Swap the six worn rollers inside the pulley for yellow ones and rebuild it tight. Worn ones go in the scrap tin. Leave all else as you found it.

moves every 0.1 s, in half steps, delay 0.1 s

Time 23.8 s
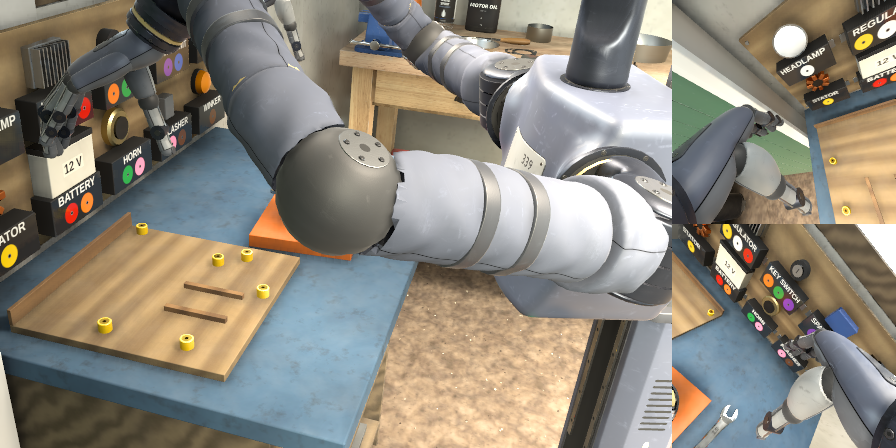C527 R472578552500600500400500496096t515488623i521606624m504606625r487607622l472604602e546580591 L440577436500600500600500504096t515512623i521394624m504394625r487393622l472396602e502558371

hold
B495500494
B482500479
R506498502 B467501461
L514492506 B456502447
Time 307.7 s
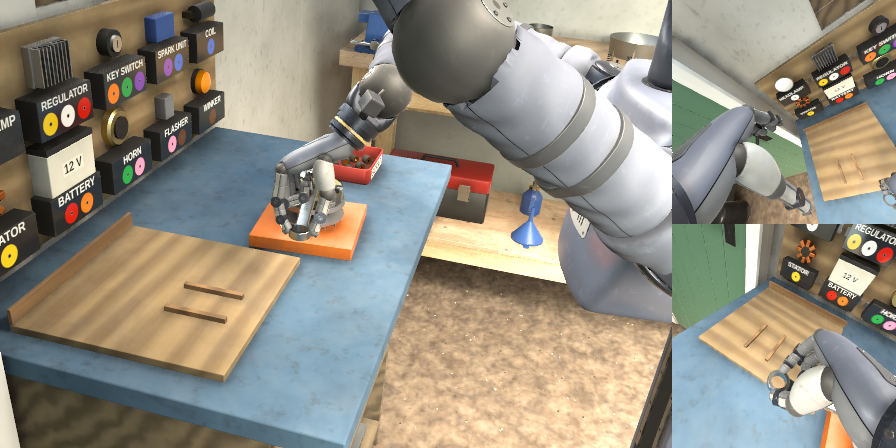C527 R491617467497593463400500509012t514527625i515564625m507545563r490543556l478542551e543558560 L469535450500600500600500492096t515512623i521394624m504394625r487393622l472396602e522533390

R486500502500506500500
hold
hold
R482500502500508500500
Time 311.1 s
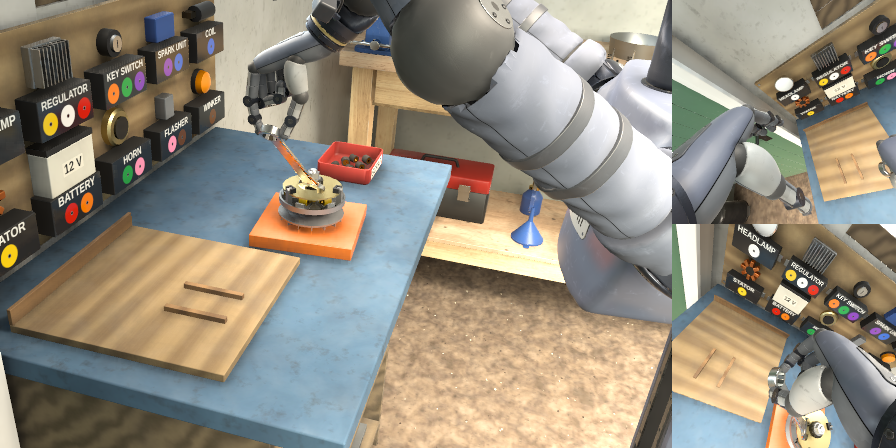C527 R481584476495599487405500533011t516530624i515566625m507545563r490543556l478542551e546538548 L468535450500600500600500492096t515512623i521394624m504394625r487393622l472396602e522533390

R532446576512490496500t501524492
R526452560506490500500
R518450540502492500500
R514442524500492500500e526484514
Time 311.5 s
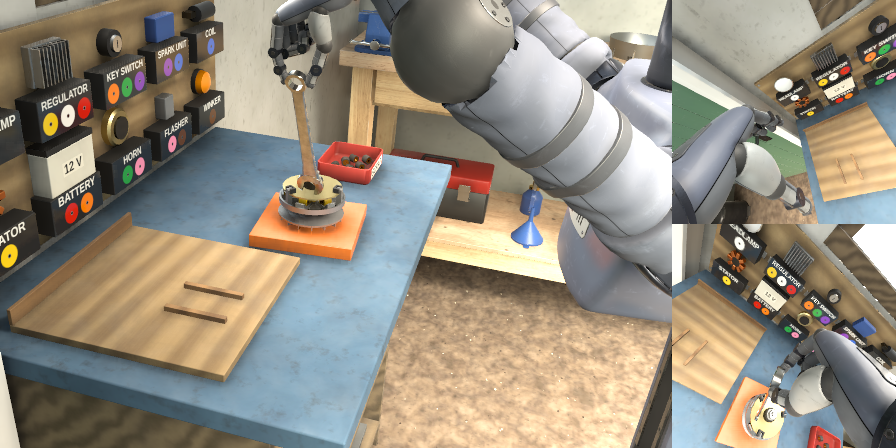C527 R489570494500600500403500524010t517530624i515566625m507545563r490543556l478542551e555535558 L468535450500600500600500492096t515512623i521394624m504394625r487393622l472396602e522533390

R508446518500488500500
R502454522502482500500
R498470540500468498500
R498482558500454500500t500523492i504477492
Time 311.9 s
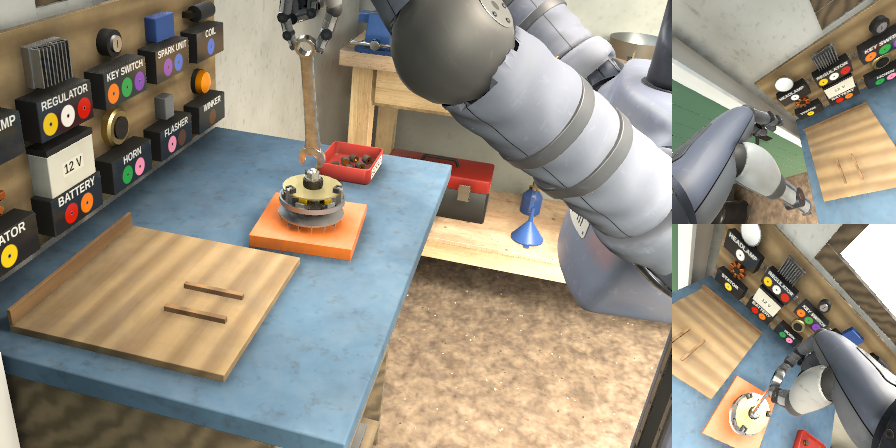C527 R491560499500600500401500516010t517530624i515566625m507545563r490543556l478542551e559533561 L468535450500600500600500492096t515512623i521394624m504394625r487393622l472396602e522533390

R498498574500444500500
R498508580500436500500
R498518580500434500500e526560554
R498526580500434500500e522556544
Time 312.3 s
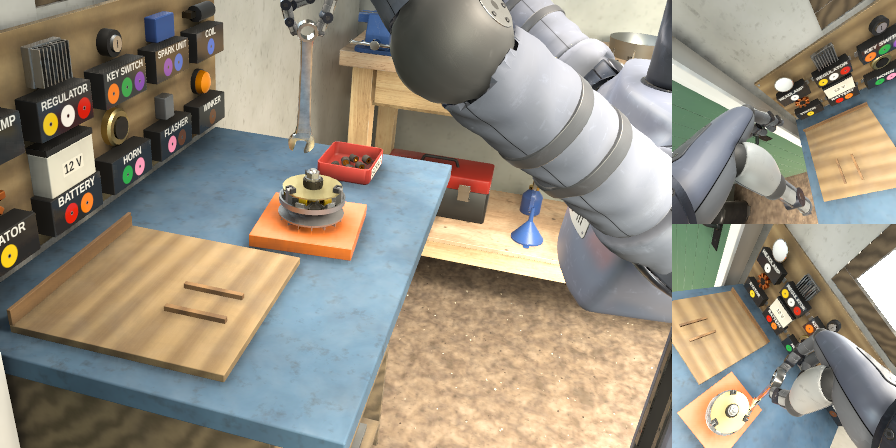C527 R491558514500600500403500475010t516530624i515566625m507545563r490543556l478542551e564543574 L468535450500600500600500492096t515512623i521394624m504394625r487393622l472396602e522533390

R498532580502434500500e514554534
R498536578500434502500e504548524
R498540578500434500500e500546516
R498542580502436500500e490536506
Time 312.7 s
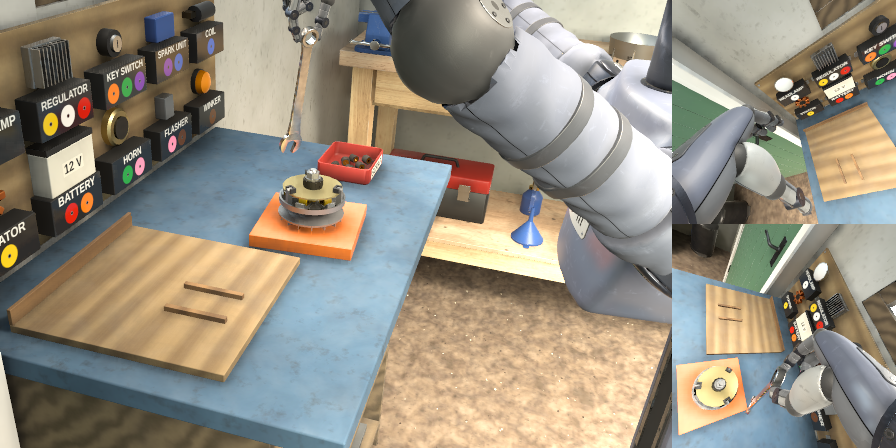C527 R490565531500600499426500433010t516530624i515566625m507545563r490543556l478542551e567555581 L468535450500600500600500492096t515512623i521394624m504394625r487393622l472396602e522534390

R498546578502436500500e484530498
R498550574502438500500e478526492
R498552564500444502500e474522490
R498550556500452502500
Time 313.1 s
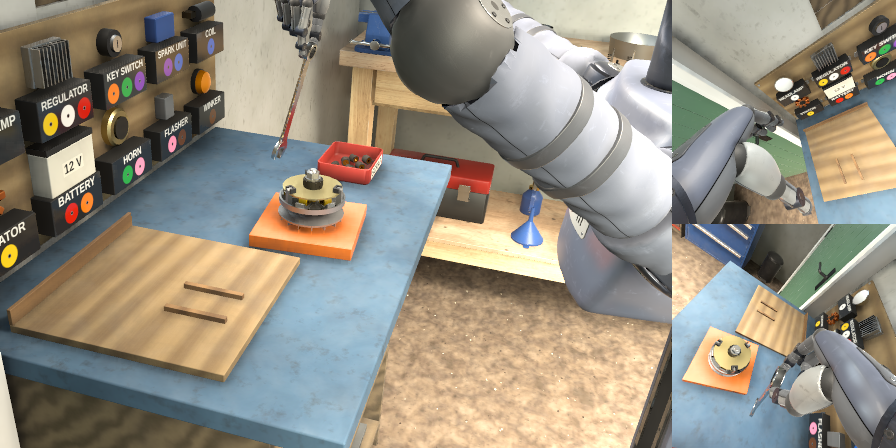C527 R490575548501600500464500407010t516530624i515566625m507545563r490543556l478542551e564562582 L468535450500600500600500492096t515512623i521394624m504394625r487393622l472396602e522534390

R500548540502466500500t500523492
R502546522502480500500
R504544508
R512540500
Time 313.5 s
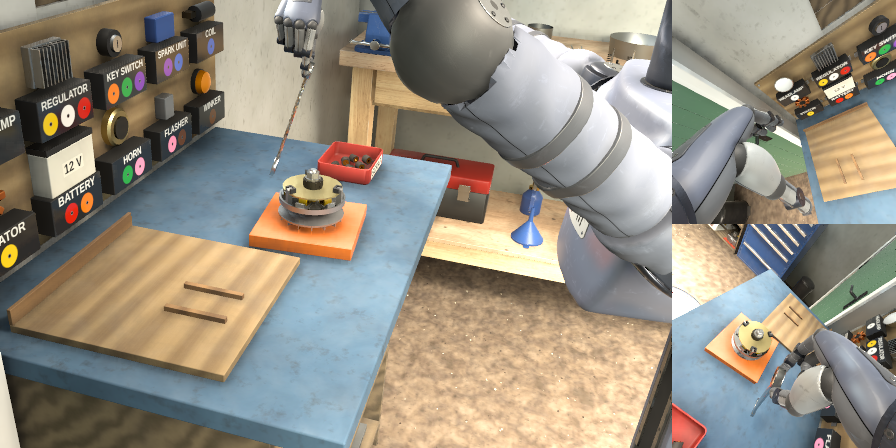C527 R490586557500600499489500401010t515530624i515566625m507545563r490543556l478542551e561566580 L468535450500600500600500492096t515512623i521394624m504394625r487393622l472396602e522533390

R534530494502504500500
R558526490500506500500
R580534484500510500500e586522548
R592548478500512500500e602522548
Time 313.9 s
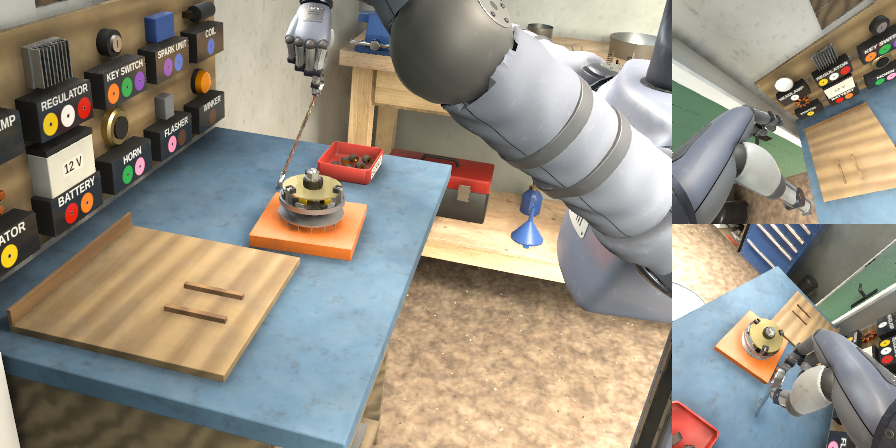C527 R496593556500600500488500401010t514530624i515566625m507545563r490543556l478542551e568572586 L468535450500600500600500492096t515512623i521394624m504394625r487393622l472396602e522533390

R594564474500512500500
R588576470498512500500
R574590468498512500500
R558602470498510498500
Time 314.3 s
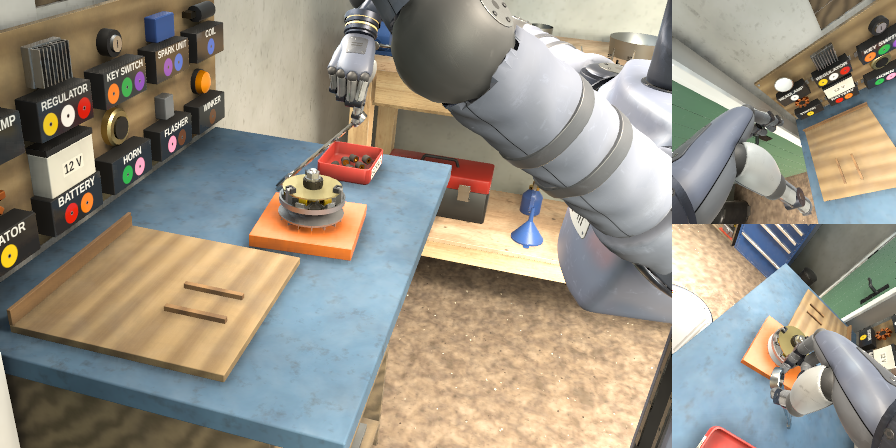C527 R516606551499600501480501402010t514530624i515566625m507545563r490543556l478542551e590577595 L468535450500600500600500492096t515512623i521394624m504394625r487393622l472396602e522533390

R540608474498508498500
R524606478498506500500
R514594486500504500500
R508578492
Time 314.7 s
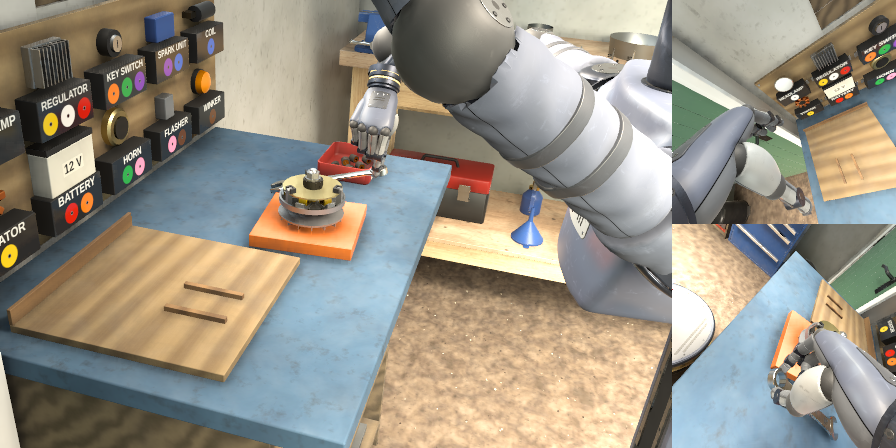C527 R524625545500600500474500403010t513530624i515566625m507545563r490543556l478542551e602582596 L468535450500600500600500492096t515512623i521394624m504394625r487393622l472396602e522533390

R504558496
R500540498
R500518498
R500504498t504523492
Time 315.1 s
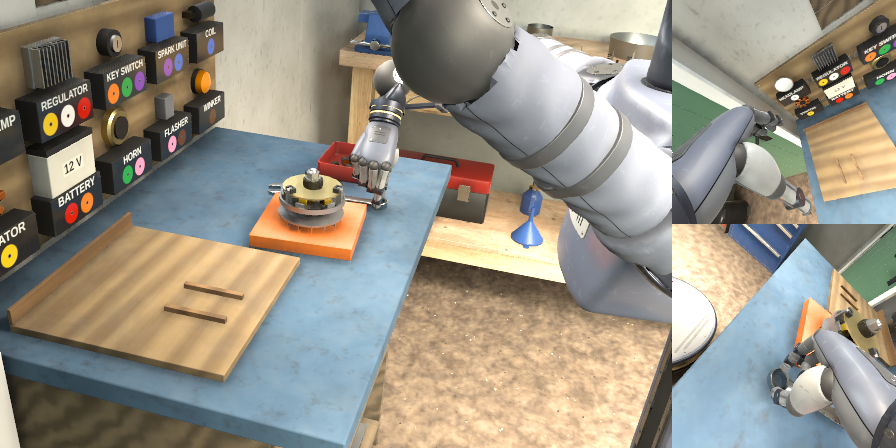C527 R526642544500600500473500404010t513530624i515566625m507545563r490543556l478542551e602584596 L468535450500600500600500492096t515512623i521394624m504394625r487393622l472396602e522533390

hold
R500502500
Rt503518495i503483495
Rt501506499i501494499
R500500500t500499500i500501500
Rt500498500i500502500
R500496500t500497500i500503500
R500486500t500496500i500504500
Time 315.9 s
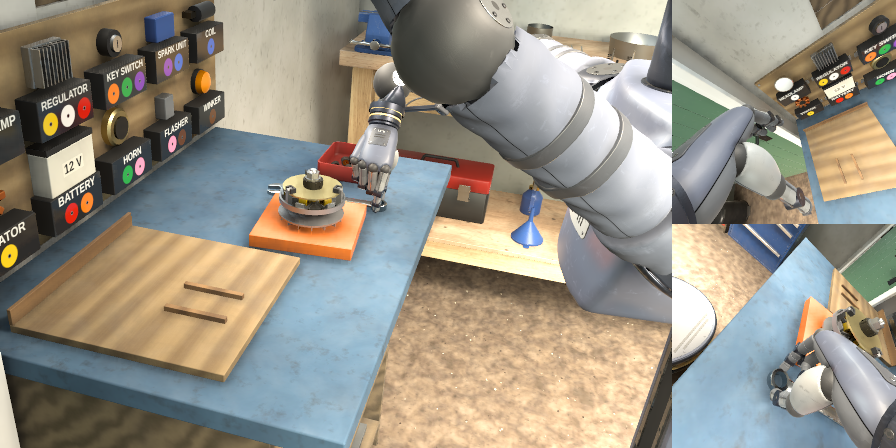C527 R526642544500600500473500404014t513528625i515568625m507545563r490543556l478542551e602584596 L468535450500600500600500492096t515512623i521394624m504394625r487393622l472396602e522534390

R500470500t501490500i500509500m500499505r500498503l500498504
R500444500i500506500m500499506r500499503l500499503
R500418500m500500506r500498506l501498506e502480502
R500402500m500500506r500499504l501500503e498478502
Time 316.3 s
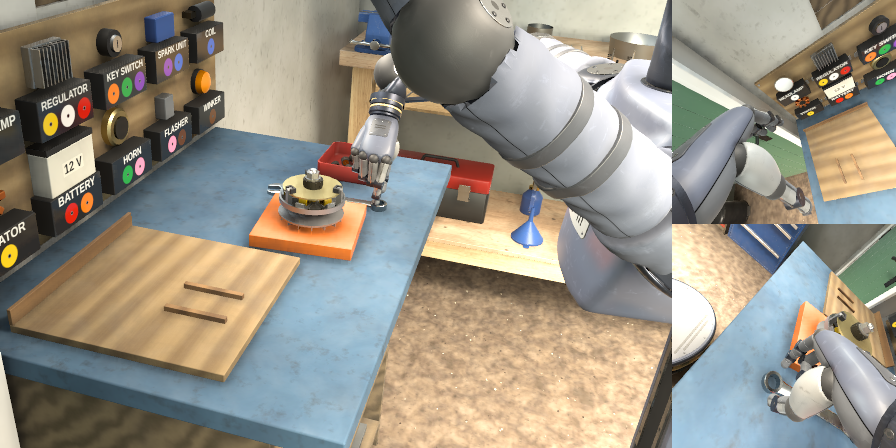C527 R526635544500600500473500404026t514519625i515576626m507544567r490542559l478540553e602583596 L468535450500600500600500492096t515512623i521394624m504394625r487393622l472396602e522533390

R502398500m500499505l500500503e494482500
R502410498t501500500r500500502l500500502e490486498
R500428498e488486496
R498458500r500500502
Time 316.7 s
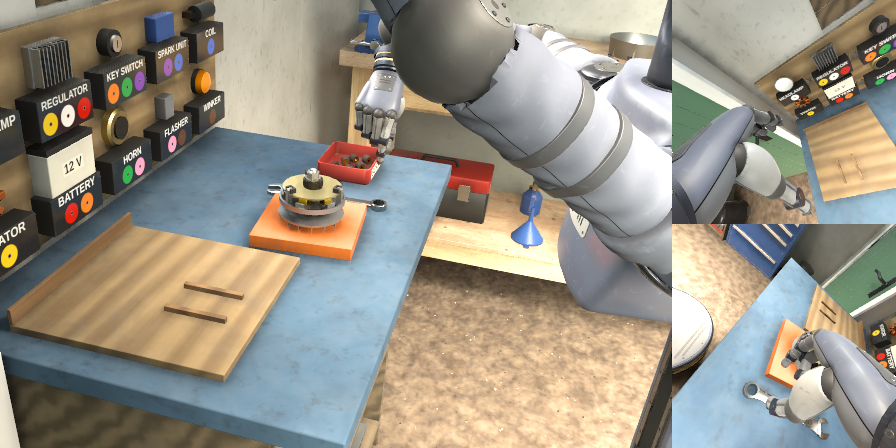C527 R526615544500600500473500404027t514517625i515576626m507543573r490541563l478540557e602579596 L468535450500600500600500492096t515512623i521394624m504394625r487393622l472396602e522533390

Rr500500502l500500501
hold
hold
hold
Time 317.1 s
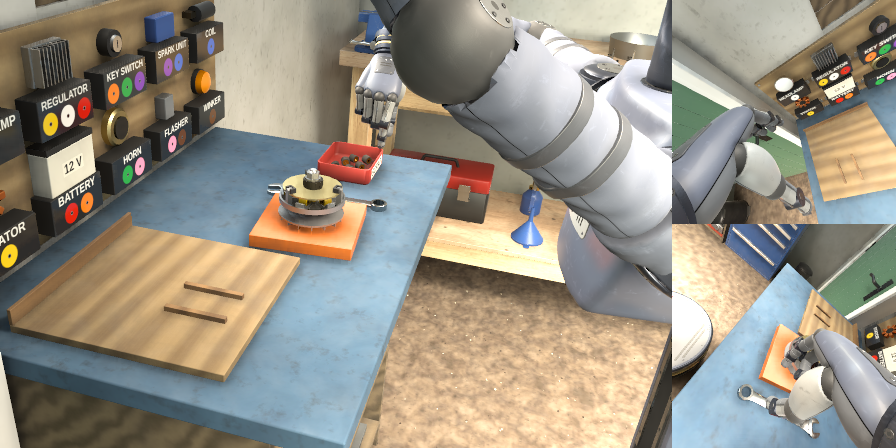C527 R526609544500600500473500404027t515517625i515576626m507543574r490541565l478540559e600578596 L468535450500600500600500492096t515512623i521394624m504394625r487393622l472396602e522533390

hold
hold
Rl501499501
hold
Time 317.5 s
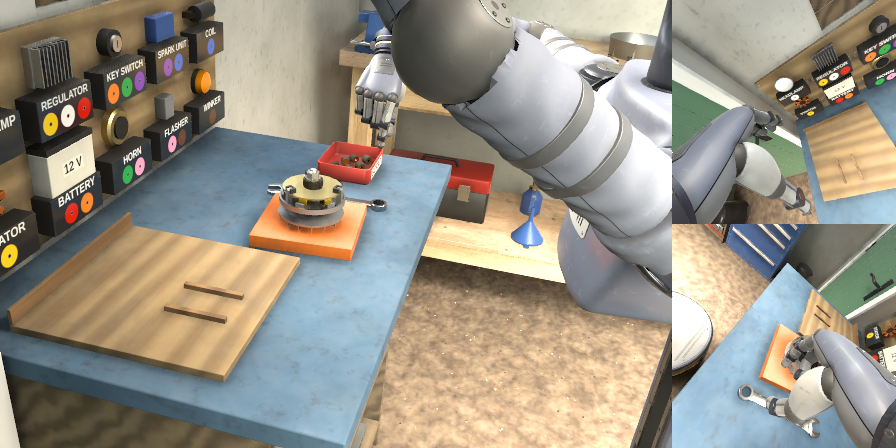C527 R526610544500600500473500404027t515517625i515576626m507543574r490541566l478540559e600578596 L468535450500600500600500492096t515512623i521394624m504394625r487393622l472396602e522533390

hold
hold
hold
hold
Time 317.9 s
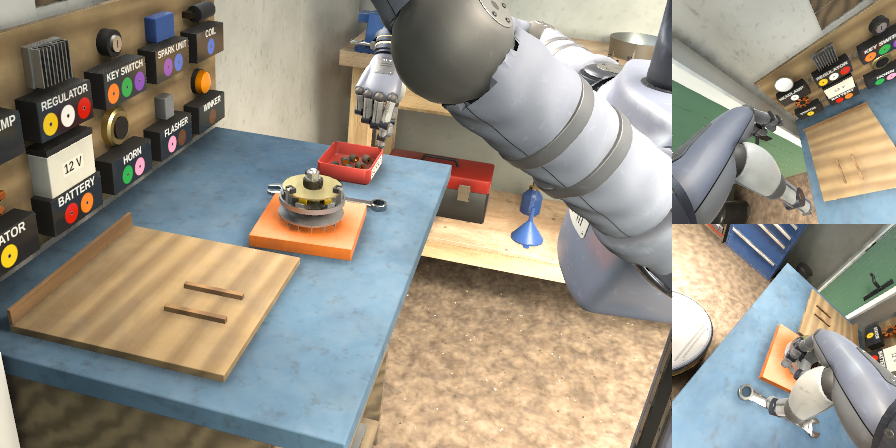C527 R526610544500600500473500404027t515517625i515576626m507543574r490541566l479539560e600578596 L468535450500600500600500492096t515512623i521394624m504394625r487393622l472396602e522533390

done
